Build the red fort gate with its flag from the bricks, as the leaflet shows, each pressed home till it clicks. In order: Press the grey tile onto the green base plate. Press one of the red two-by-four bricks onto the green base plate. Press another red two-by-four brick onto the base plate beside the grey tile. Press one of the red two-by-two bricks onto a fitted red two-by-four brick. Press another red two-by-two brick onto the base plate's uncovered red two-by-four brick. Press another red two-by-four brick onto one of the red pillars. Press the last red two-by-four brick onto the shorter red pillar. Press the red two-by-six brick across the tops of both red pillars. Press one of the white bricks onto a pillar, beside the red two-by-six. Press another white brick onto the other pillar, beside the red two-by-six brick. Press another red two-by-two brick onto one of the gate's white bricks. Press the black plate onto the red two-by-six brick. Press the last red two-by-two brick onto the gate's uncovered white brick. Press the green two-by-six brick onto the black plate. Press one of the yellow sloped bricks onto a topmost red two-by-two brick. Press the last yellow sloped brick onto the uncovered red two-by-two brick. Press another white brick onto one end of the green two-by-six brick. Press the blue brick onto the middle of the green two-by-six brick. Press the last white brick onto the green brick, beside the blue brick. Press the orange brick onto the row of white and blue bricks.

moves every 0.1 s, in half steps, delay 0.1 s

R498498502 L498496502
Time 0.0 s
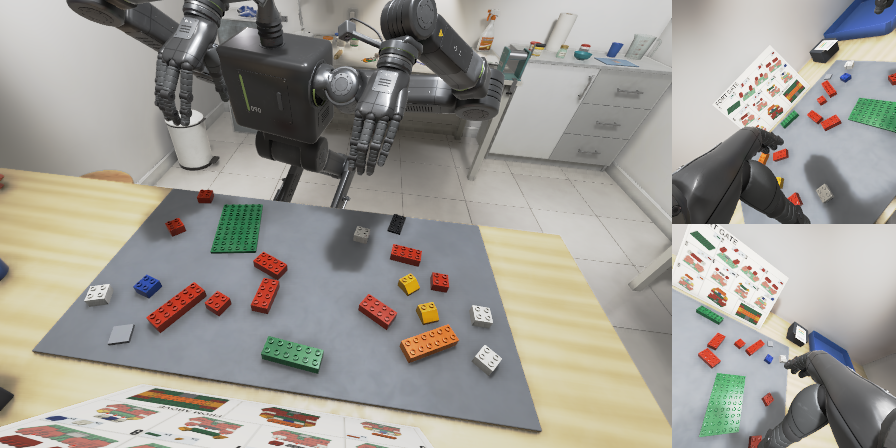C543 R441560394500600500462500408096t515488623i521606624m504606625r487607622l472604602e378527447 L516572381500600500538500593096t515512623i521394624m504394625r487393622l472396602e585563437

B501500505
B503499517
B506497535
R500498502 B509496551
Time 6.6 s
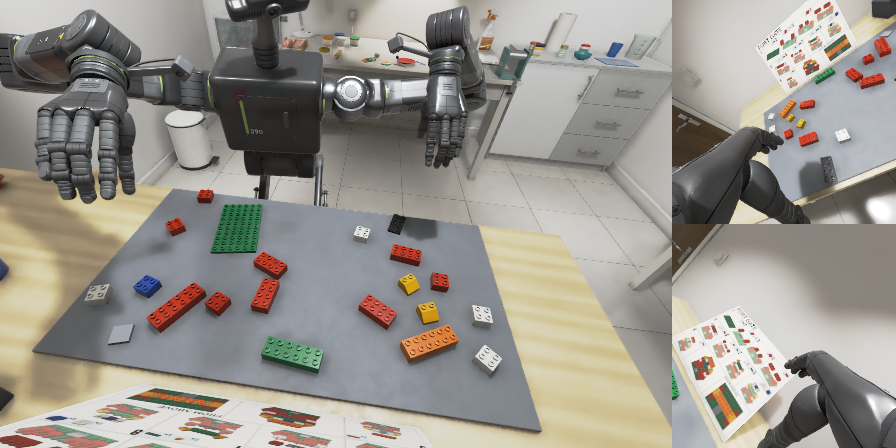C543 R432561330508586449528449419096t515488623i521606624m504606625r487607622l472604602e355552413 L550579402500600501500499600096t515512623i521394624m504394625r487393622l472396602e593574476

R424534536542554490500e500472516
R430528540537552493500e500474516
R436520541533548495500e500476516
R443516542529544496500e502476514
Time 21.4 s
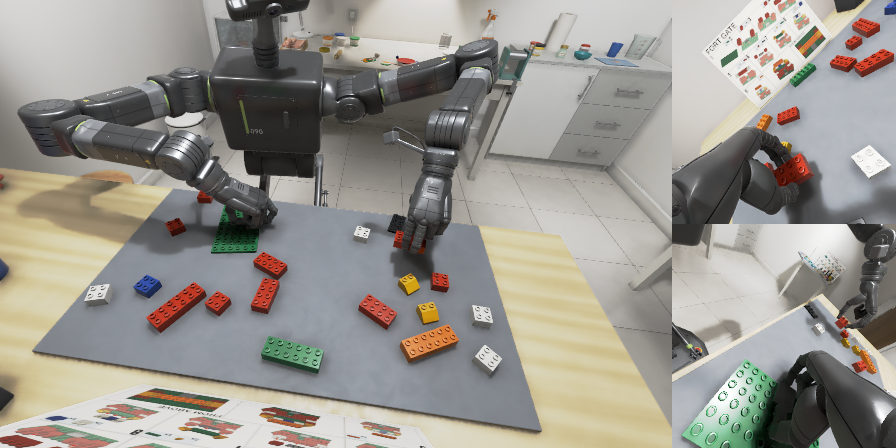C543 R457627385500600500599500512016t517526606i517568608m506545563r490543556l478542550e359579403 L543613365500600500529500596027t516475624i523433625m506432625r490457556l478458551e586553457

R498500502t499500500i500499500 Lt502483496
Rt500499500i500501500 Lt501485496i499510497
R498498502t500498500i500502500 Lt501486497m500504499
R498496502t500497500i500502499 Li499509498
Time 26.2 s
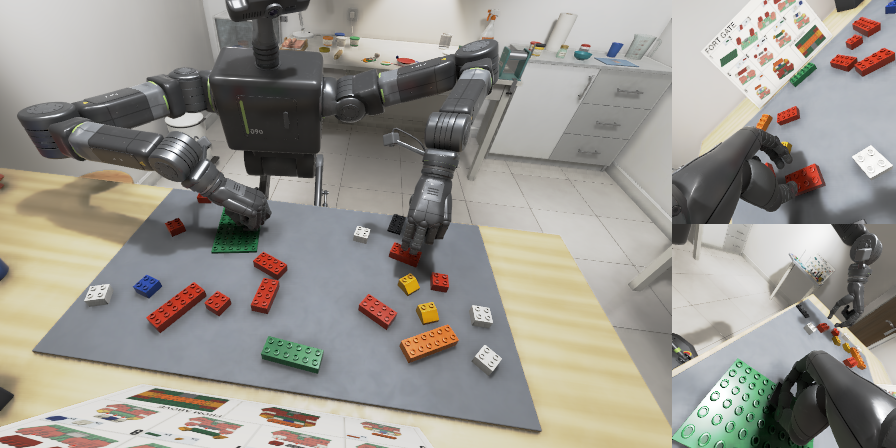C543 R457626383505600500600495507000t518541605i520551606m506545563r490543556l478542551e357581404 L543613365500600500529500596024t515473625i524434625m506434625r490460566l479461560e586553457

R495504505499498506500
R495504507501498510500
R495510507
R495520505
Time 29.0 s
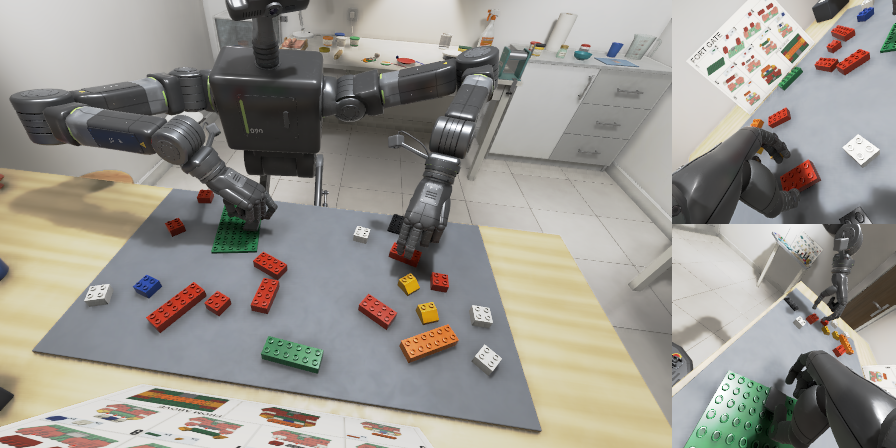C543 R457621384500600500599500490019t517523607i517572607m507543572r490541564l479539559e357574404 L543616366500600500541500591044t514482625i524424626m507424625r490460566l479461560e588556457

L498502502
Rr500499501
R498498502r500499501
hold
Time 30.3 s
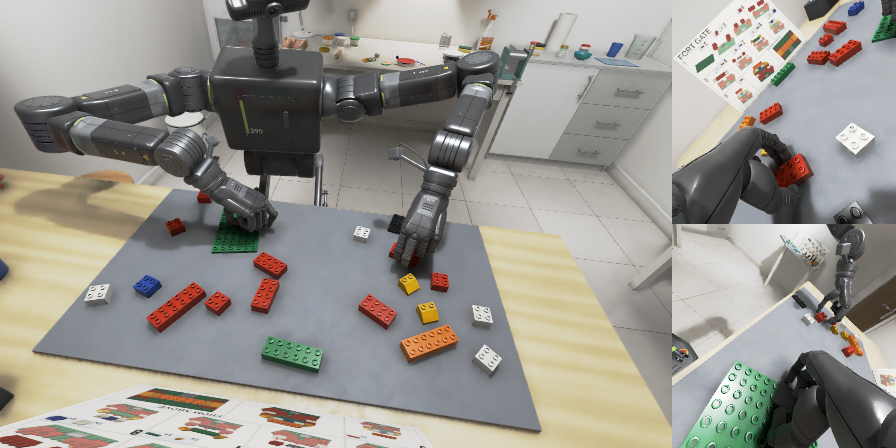C543 R456627384500600500600500496023t517520606i517573607m507543574r490540566l479539560e358578404 L543623366500600500544500590033t515476625i524428626m506428625r490460566l479461560e588559456

Lt500493498i499504499m500503499r500500499l500500499
Lt502480494i499508497m499508497r500500497l500500498
Lt503472490i498512496m499511495l501500497
L498494502t502476492r500500497
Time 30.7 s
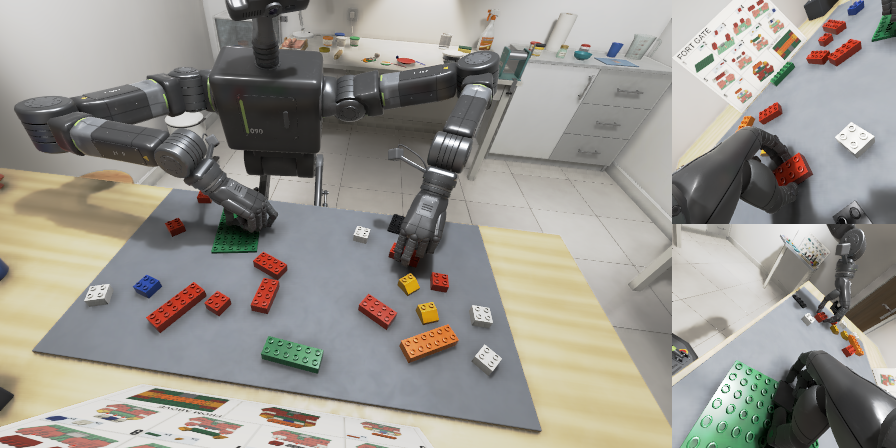C543 R456627384500600500600500496023t517520606i517573607m507543574r490540566l479539560e357578404 L543623366500600500544500590027t515473624i524431625m506431625r490460565l479461559e588559456

L498478502i499513497r500500497l501499497
L498458502i499513497m500511496r500500497
L498446502r500500497l500500498
L498448502t502479493i498511497m500510497r500500497l500500498
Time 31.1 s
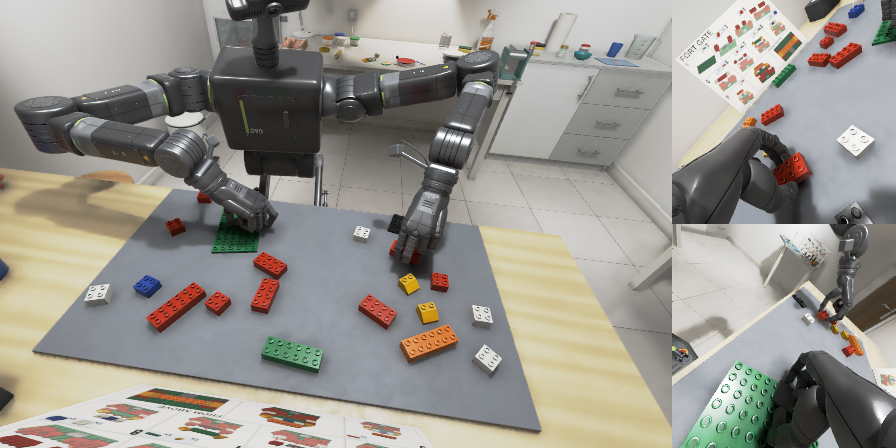C543 R456627384500600500600500496023t517520606i517573607m507543574r490540566l479539560e358578404 L543620366500600500544500590026t515473624i524432625m506432625r490460561l479460555e588558457

L498466502t502480494i499510497m500509497l500500498
L498486502t501482495i499510498m500508498r500499498l500499498
Lt501483495i499509498
Lt501484496r500499499l500499499
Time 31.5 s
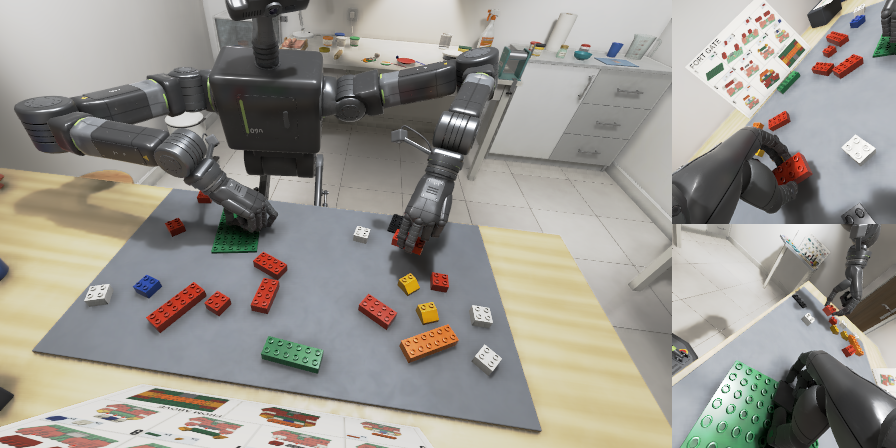C543 R456627384500600500600500496023t517520606i517573607m507543574r490540566l479539560e357578404 L543613366500600500544500590026t515473624i524431625m507431625r490460558l479460553e588556457

Lt501485496i499508498m499508497r499499499l500499499
Rt500505500i500495500 Lt501486496m499507497
Lt501487497m499506498r500499499l500499499
Ri500495500 Li499507498m500506498r500499499
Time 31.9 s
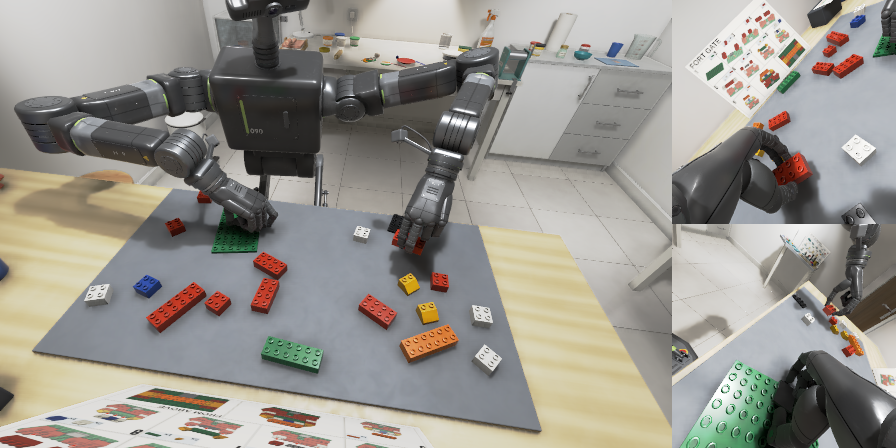C543 R456627384500600500600500496021t517521606i517572607m507543574r490540566l479539560e358578404 L543613366500600500544500590027t515473624i524432625m506431625r490459557l478459551e588556457

Rt500502500i500495500 Lt502485496i499508498r500498499
Rt500498500i500499500
Rt500500499i500498499m500500499r500500499l500500499
Rt501504499i501496498m500500497r500500497l501500497 Lt502484496m500507498
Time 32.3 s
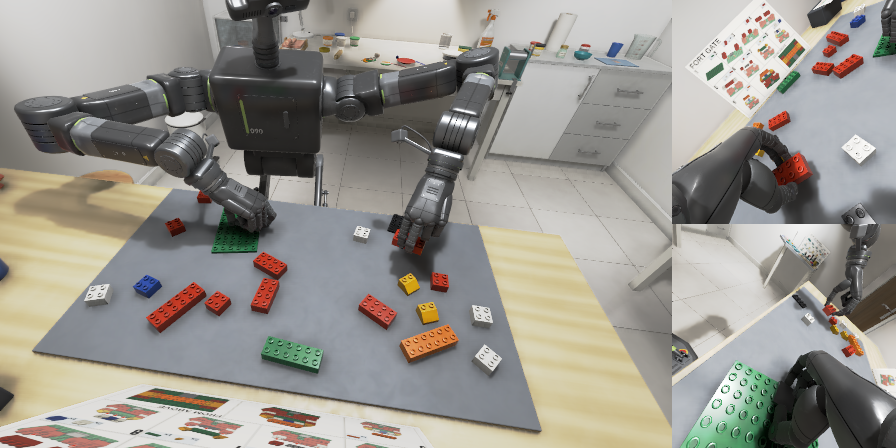C543 R456627384500600500600500496017t517523606i517568608m507543574r490540566l479539560e358578404 L543613366500600500544500590027t515473624i524432625m506431625r490457556l478458551e588556457

Lt502483495
Rt501506499i501494499m500500497r500500497l501501497
Rt500506498i501494498m500500497r500500497
Ri501493498m500500497r500500497l500500498
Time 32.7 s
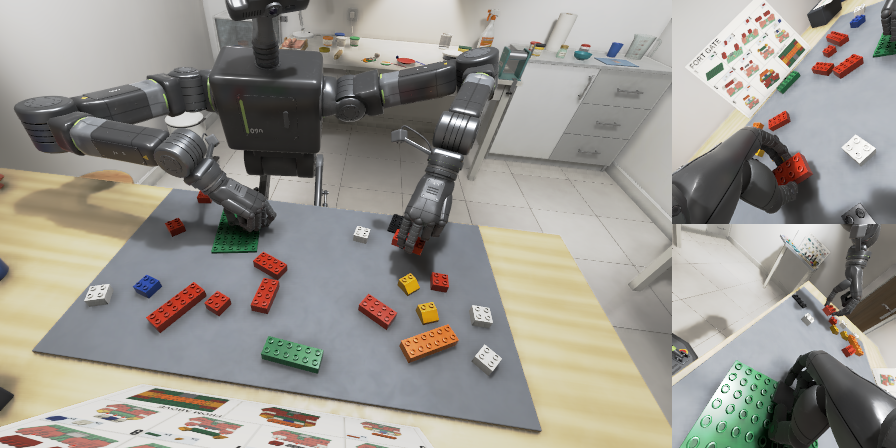C543 R456627384500600500600500496015t517525606i517567608m507543570r490540562l479540556e358578404 L543613366500600500544500590027t515473624i524432625m507431625r490457556l478458551e588556457

Rm500500497r500500497l500500498
Rm500500497r500500497l500500498
hold
Rm500500497r500501498l500501498
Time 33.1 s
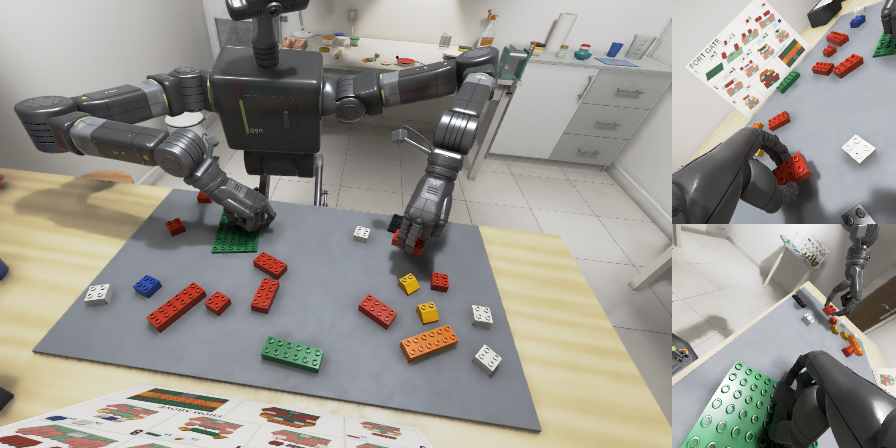C543 R456627384500600500600500496015t517525606i517567608m507543566r490540559l479540553e357578404 L543613366500600500544500590027t515473624i524432625m507431625r490457556l478458551e588556457

hold
hold
Rm500501499r499501499l500501499
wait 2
R500492502m500501499r500502499
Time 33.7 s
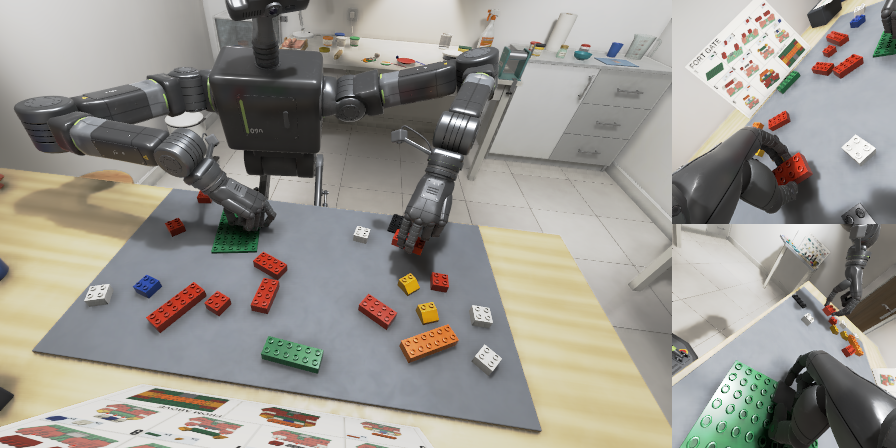C543 R456627384500600500600500496016t517525606i517567608m507544563r490541557l478542551e358578404 L543613366500600500544500590027t515473624i524432625m507431625r490457556l478458551e588556457

R500484502
R500478502
R498480502
R497490504500494500500
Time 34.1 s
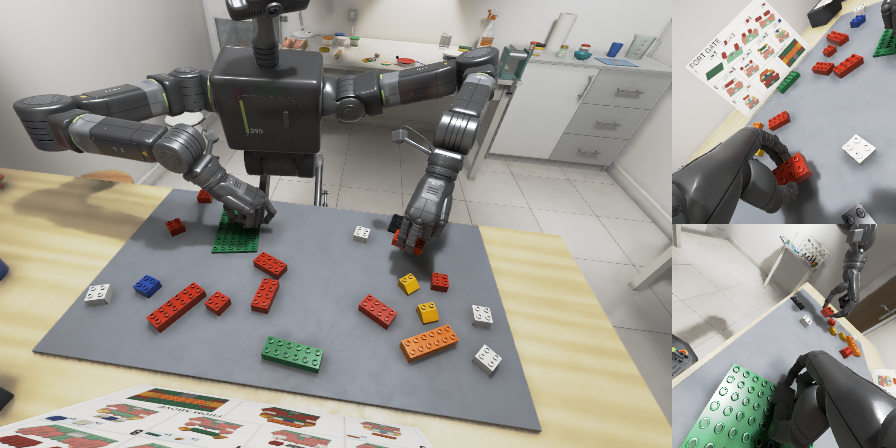C543 R456624384500600500600500496016t517525607i517567608m507545563r490543556l478542551e358577404 L543613366500600500544500590027t515473624i524432625m507431625r490457556l478458551e588556457

R497502506500486500500
R499508508500482498500e505508497
R499508508500484498500
R499504506500490500500
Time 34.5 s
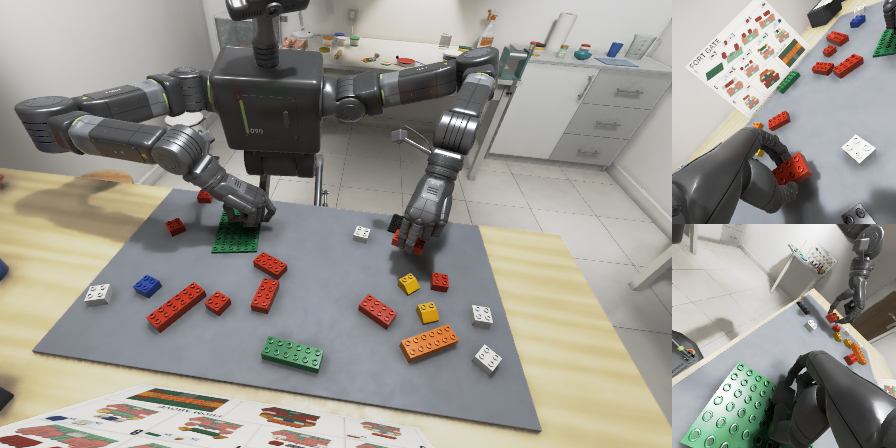C543 R456625384500600500600500505016t517525607i517567608m507545563r490543556l478542551e358578404 L543613366500600500544500590027t515473624i524432625m507431625r490457556l478458551e588556457

hold
hold
hold
R500502502500498500500
R502506502
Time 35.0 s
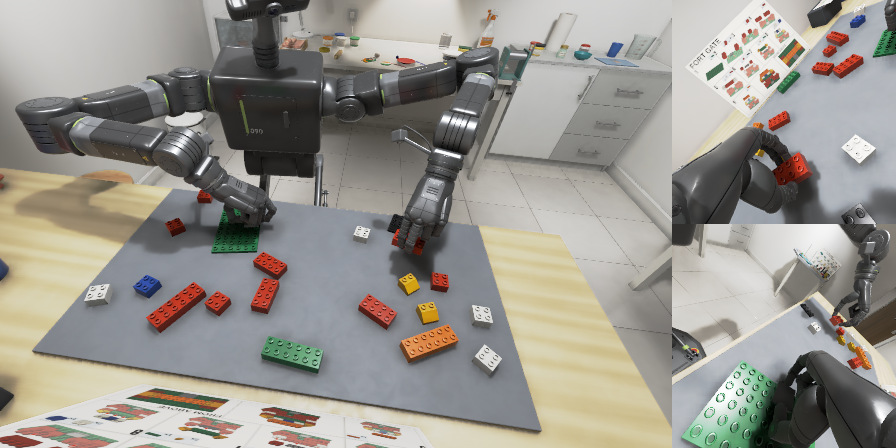C543 R456625385500600500600500508016t517525607i517567608m507545563r490543556l478542551e359578403 L543613366500600500544500590027t515473624i524432625m507431625r490457556l478458551e588556457

R501506504
R500504502
R499502504
hold
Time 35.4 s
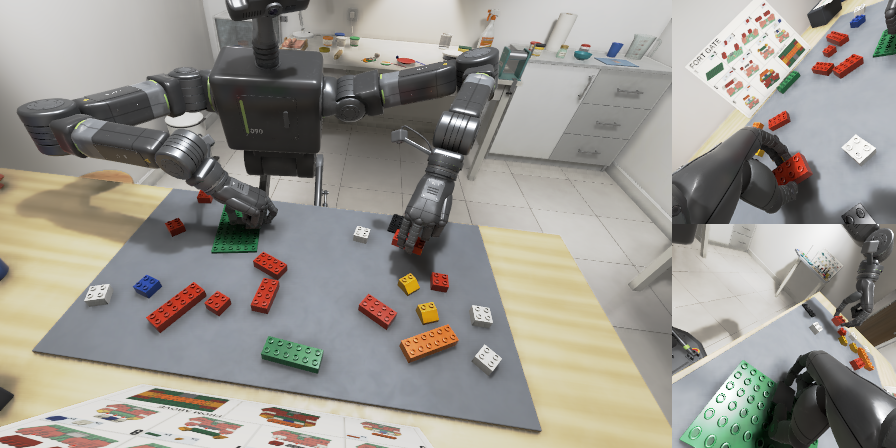C543 R457626385500600500600500509016t517525606i517568608m507545563r490543556l478542551e359579403 L543613366500600500544500590027t515473624i524432625m507431625r490457556l478458551e588556457

R497502504
R496502499
hold
R498502498
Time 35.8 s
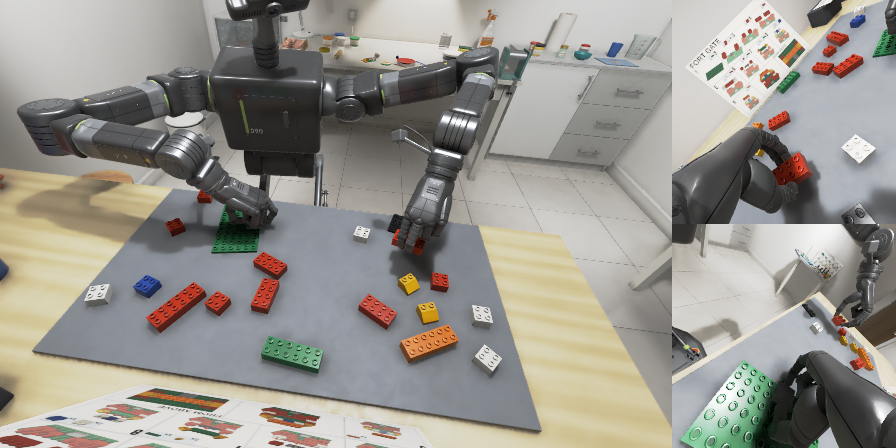C543 R457626385500600500600500509016t517525606i517568608m507545563r490543556l478542551e359579403 L543613366500600500544500590027t515473624i524432625m507431625r490457556l478458551e588556457

R500502500
R500502502
R499502504
R497502504 Lt502484496m499508497
hold
R496502501
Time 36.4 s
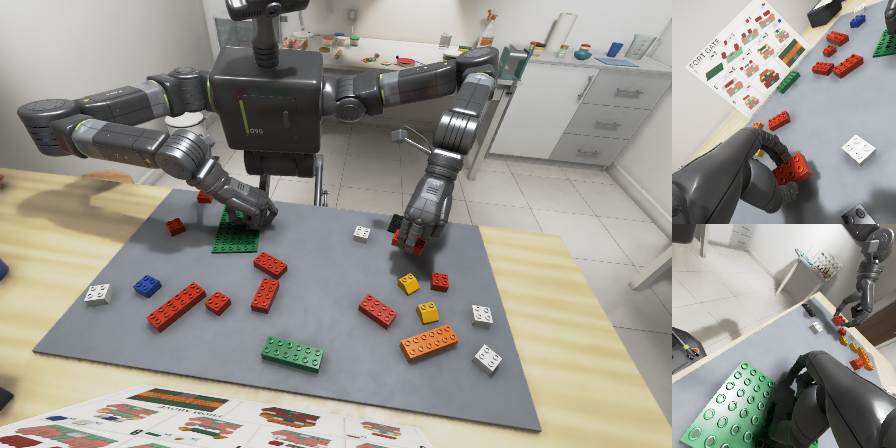C543 R457626385500600500600500509016t517525606i517568608m507545563r490543556l478542551e359579403 L543613366500600500544500590027t515473624i524432625m507431625r490457556l478458551e588556457

hold
R498504500
hold
R498506502
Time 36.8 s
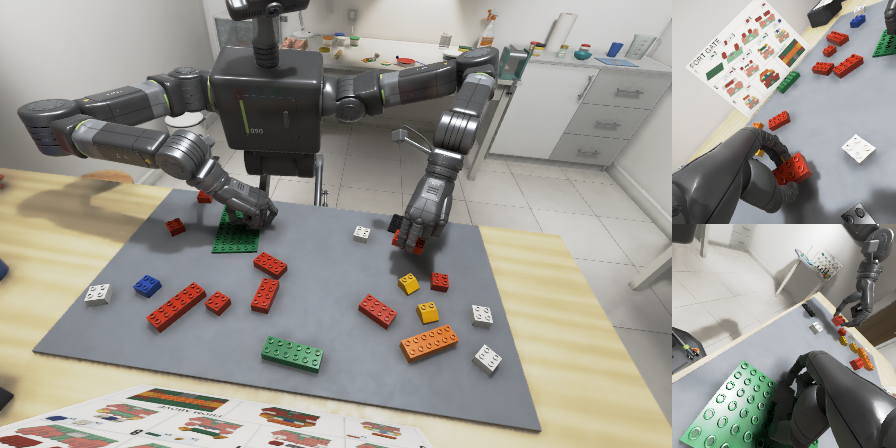C543 R457626385500600500600500509016t517525606i517568608m507545563r490543556l478542551e359579403 L543613366500600500544500590027t515473624i524432625m506432625r490457556l478458551e588556457

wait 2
R498502502
R498498502
R496498501
hold
R493500503
hold
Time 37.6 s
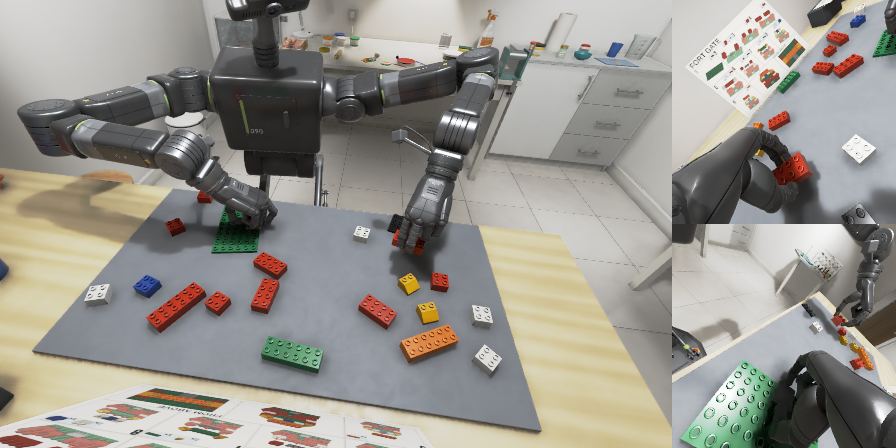C543 R457626385500600500600500509016t517526606i517568608m507545563r490543556l478542551e359579403 L543613366500600500544500590027t515473624i524432625m506432625r490457556l478458551e588556457

R498500502
R500502500
R500504500
R498504502
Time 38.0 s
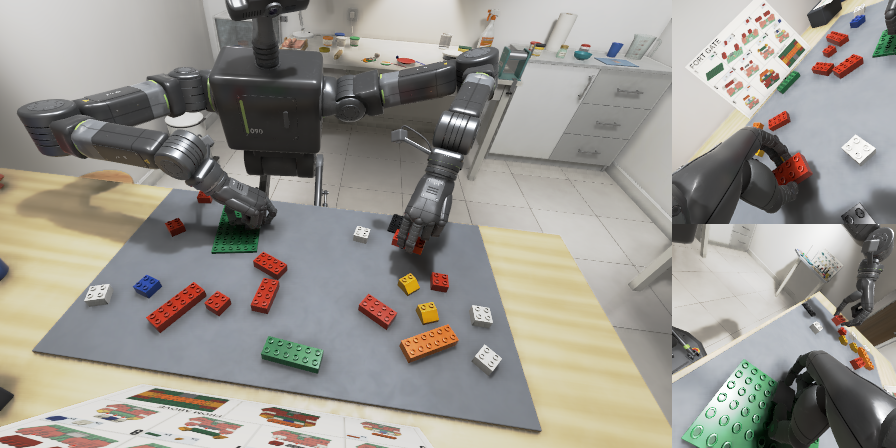C543 R457627385500600500600500509016t517525606i517568608m507545563r490543556l478542551e359579403 L543613366500600500544500590027t515473624i524432625m506432625r490457556l478458551e588556457

R498504502
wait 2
Rt500502499i501496498
R498500502t500500501i500499500
Rt500499500i500501500
Rt500498500i500502500
R500496502t500497500i500503500
R500490502t500503500i500499500m500498512r500497510l501497509
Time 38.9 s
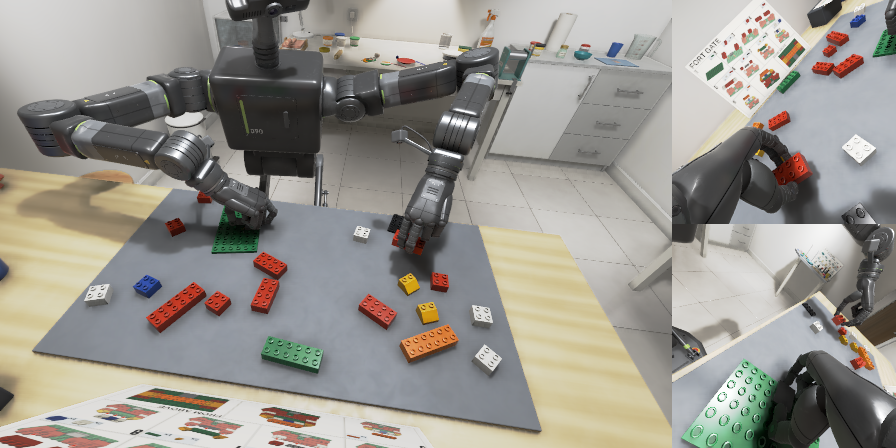C543 R457627385500600500600500509017t517525606i517569608m507545563r490543556l478542551e359579403 L543613366500600500544500590027t515473624i524432625m506432625r490457556l478458551e588556457

R500484502t500505500i499500500
R498486502
R498490500t500503500
R498496498
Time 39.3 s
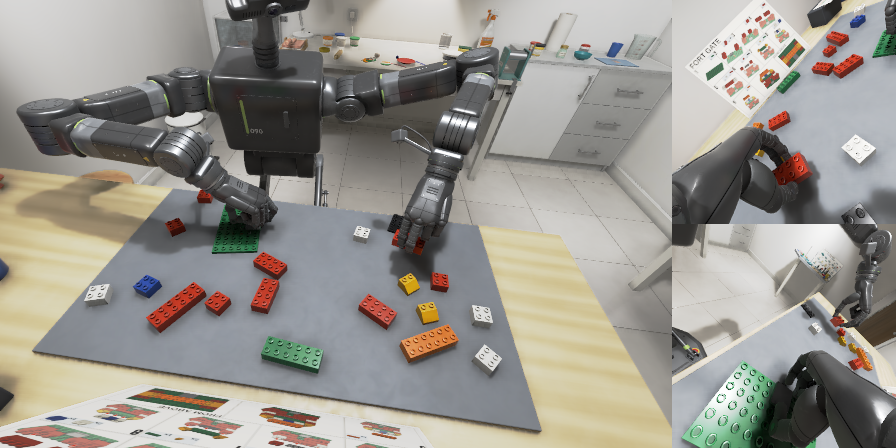C543 R457625385500600500600500509013t518528606i517570608m507543574r490540565l479539560e359579403 L543613366500600500544500590027t515473624i524432625m506432625r490457556l478458551e588556457

R499498496
R501498496t500501500
Rt500501500
Rt500502500
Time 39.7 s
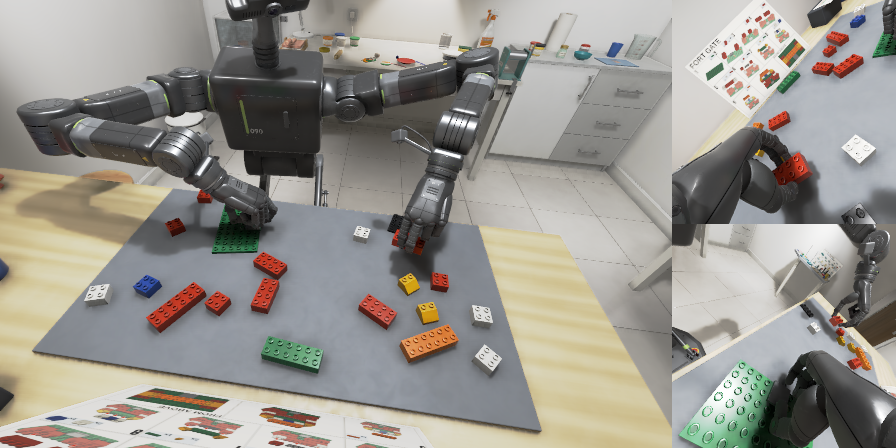C543 R457625384500600500600500509012t517530606i517570608m507543574r490540566l479539560e359579403 L543613366500600500544500590027t515473624i524432625m506432625r490457556l478458551e588556457

Lt500484496m500507498
hold
R498500502t500501500
Rt500501500
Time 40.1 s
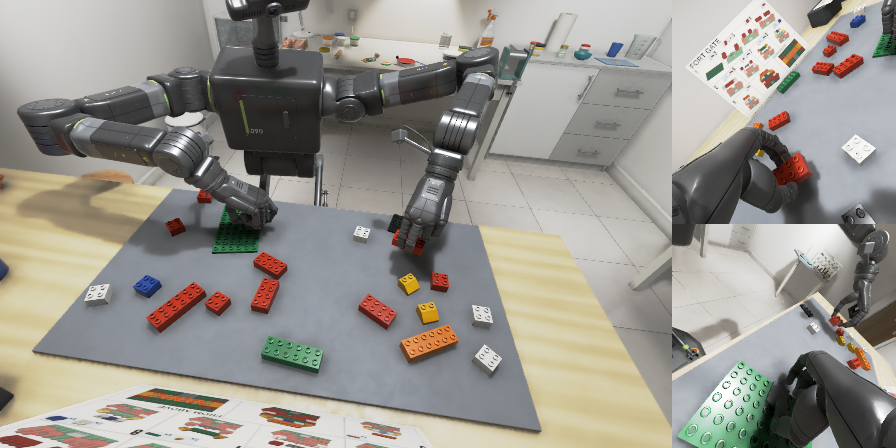C543 R457624384500600500600500509010t518531606i517570608m507543574r490540566l479539560e359579403 L543613366500600500544500590027t515473624i524432625m506431625r490457556l478458551e588556457

R498504502t500501500
R498508502t500501500 Lt502486496
R498514502t500501498i501495498m500500499l500500499
R498516502t501510494i502486494m500500497r500500498l500500498 Li499507498m500507498
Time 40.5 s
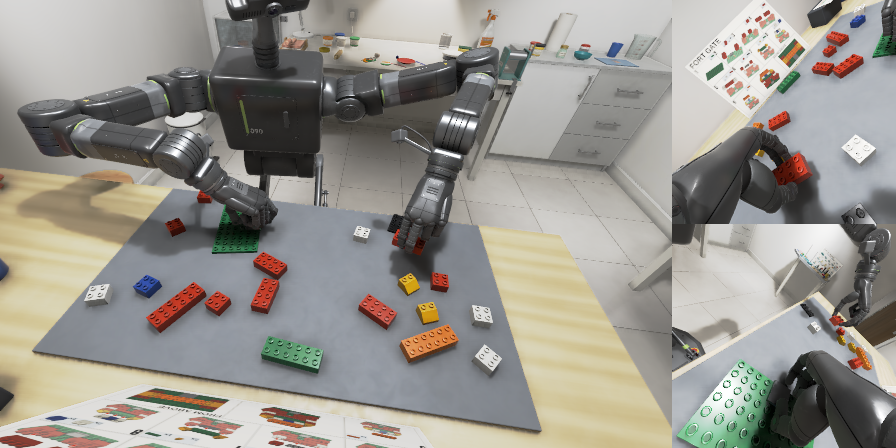C543 R457626384500600500600500509009t518532606i517570608m507543574r490540566l479539560e359579403 L543613366500600500544500590027t514473624i524432625m506431625r490457556l478458551e588556457

R498522502t502518490i504480489r500500497l501500497
R497524504t502516492i503483491m500500497r500500497 Lt501484496i499508498
R495522503501500496500t502511497i503486493m500500497r500500497l501501497 Lt502483495m499508497
R493522503501500492500t502509498i503486494m500500497r500500497e487516506 Li499509498
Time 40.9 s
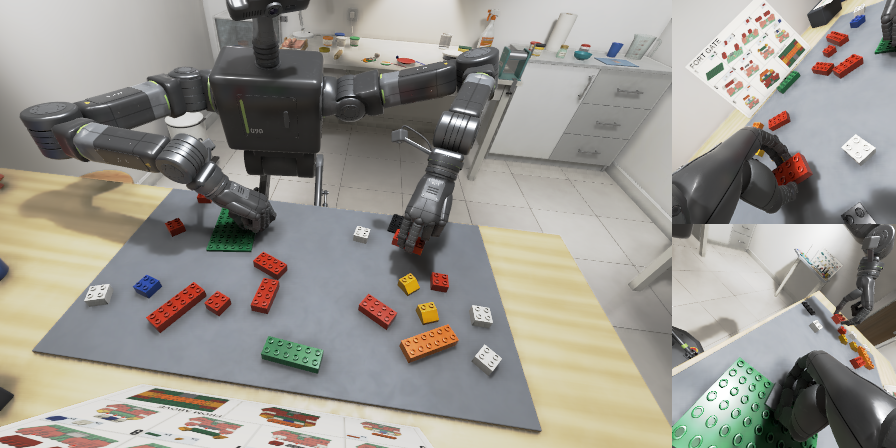C543 R457628384500600500600500509000t518544598i519559603m507543571r490540563l479539557e360581403 L543613366500600500544500590027t515473624i524432625m507431625r490457556l478458551e588556457

R492522501502500488500t502510497i503485493m500500497r500500497l500500498
Rt502511495i503483491m500500497r500500497l500500498
R494522501501500504500t503512494i504481490m500500497l500500498 Lt501483495
R494522501499500518500t503513493i504480489m500500497r500501498l500501498
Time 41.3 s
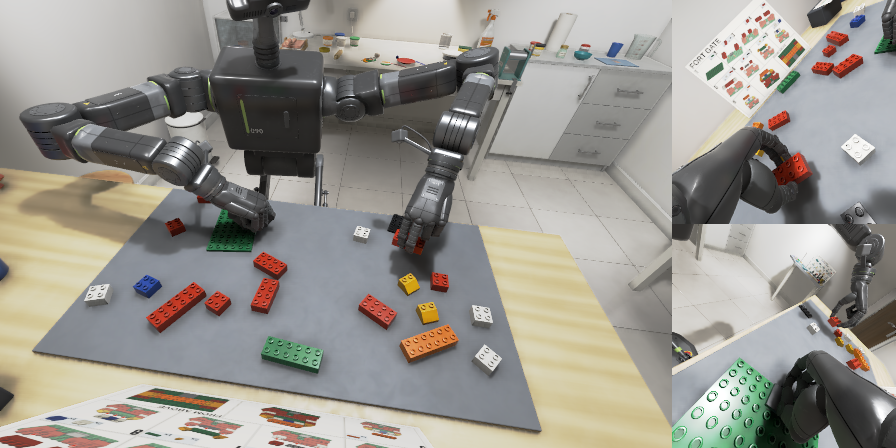C543 R458628384506600500599494509000t518547600i519558605m507543567r490540559l479539554e357582404 L543613367500600500544500590027t515473624i524431625m506431625r490457556l478458551e588556457

R494522501499500518500r500501498
Rm500501498l500501499
R492520501r500501499l500501499
Rm500501499
